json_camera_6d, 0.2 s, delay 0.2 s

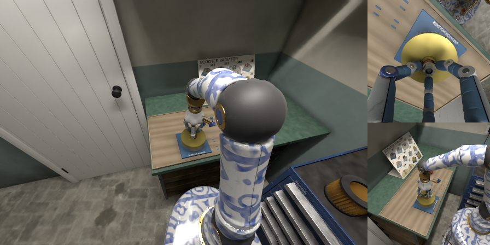R 49 46 696, 1 69 73, -93 27 -24, 31, tips 0 -24 147, 21 12 146, -21 12 146. Base. Head -8 47. Camera 645, 0 -69 -73
{"arm": {"position": [0.049, 0.046, 0.696], "rotation": [0.362, 0.675, -0.643, -0.932, 0.268, -0.243], "gripper": 0.031, "thumb": [0.000, -0.024, 0.147], "index": [0.021, 0.012, 0.146], "middle": [-0.021, 0.012, 0.146]}, "base": [0.000, 0.000, 0.000], "head": [-0.143, 0.814]}

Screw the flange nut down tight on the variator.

{"arm": {"position": [0.049, 0.047, 0.697], "rotation": [0.925, 0.269, -0.268, -0.379, 0.675, -0.633], "gripper": 0.028, "thumb": [0.000, -0.021, 0.147], "index": [0.019, 0.011, 0.146], "middle": [-0.019, 0.011, 0.146]}, "base": [0.000, 0.000, 0.000], "head": [-0.144, 0.814]}
